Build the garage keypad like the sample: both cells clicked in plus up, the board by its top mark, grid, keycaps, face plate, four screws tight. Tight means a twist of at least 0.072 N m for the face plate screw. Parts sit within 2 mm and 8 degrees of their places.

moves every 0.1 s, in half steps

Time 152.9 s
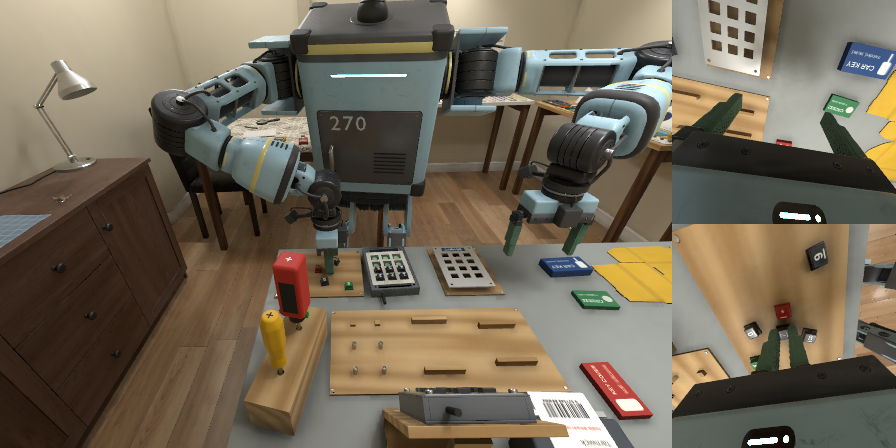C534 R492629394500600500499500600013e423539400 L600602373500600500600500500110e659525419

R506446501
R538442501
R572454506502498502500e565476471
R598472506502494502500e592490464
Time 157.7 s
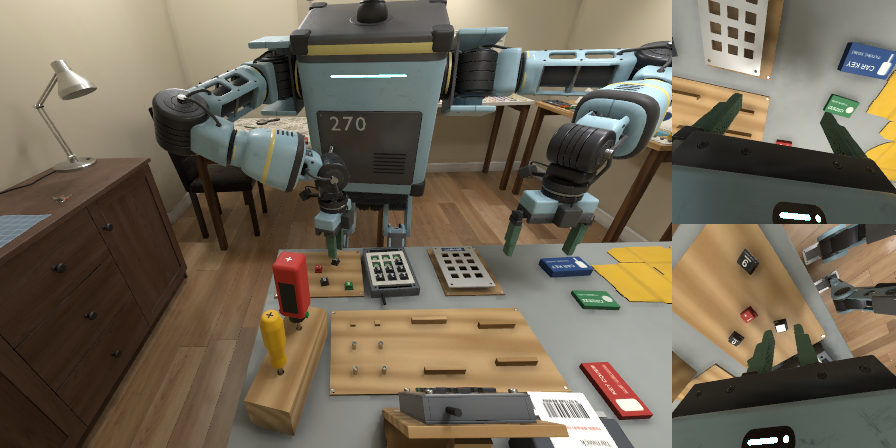C534 R496624403500600500539500592028e424539399 L600602373500600500600500500110e659525419

hold
hold
hold
R501506496500500500495
R501512492
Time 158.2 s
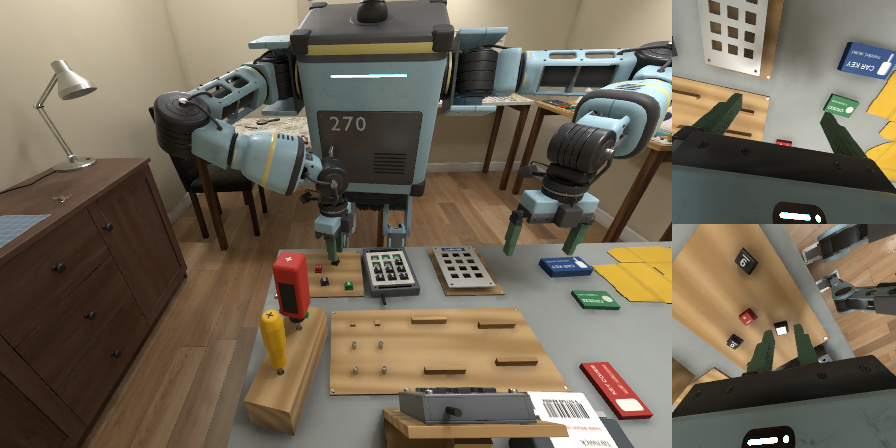C534 R496626403500600500539500592026e425540399 L600602373500600500600500500110e659525419

R501516494
R501516496
hold
hold
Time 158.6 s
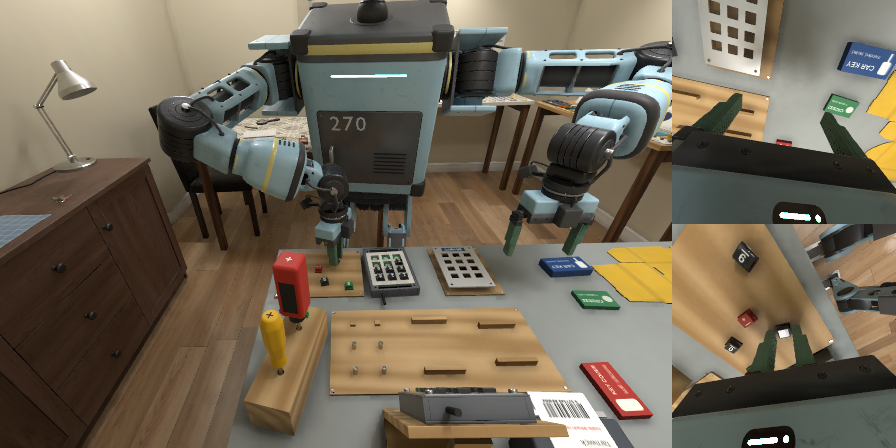C534 R496629402500600500539499592023e425542400 L600602373500600500600500500110e659525419

R500500500498498500489
hold
R500500500500500500500
hold
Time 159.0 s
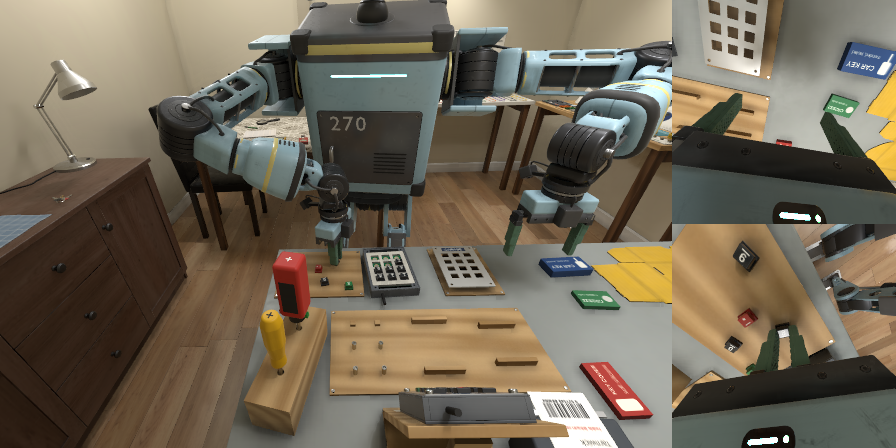C534 R496629402500600500539500592016e425542400 L600602373500600500600500500110e659525419

hold
hold
R500478500
R502456500500494500500
R517446496500466502500
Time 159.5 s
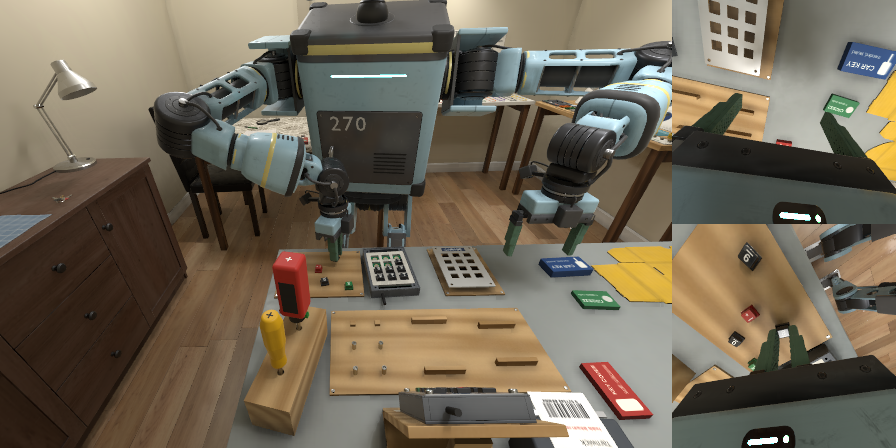C534 R496624402500600500537500593015e424539399 L600602373500600500600500500110e659525419

R535452495500436502500
R547470492500416500500e554462477
R552488491500410500500
R552498491498408500500
